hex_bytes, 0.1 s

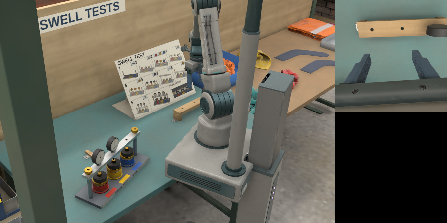R 150 944 1794, 0 100 -1, 69 1 73, 72. Base. Camera 1967, 1 53 85, 100 -2 0

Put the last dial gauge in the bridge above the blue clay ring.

83193E84C80380A82258A800800800
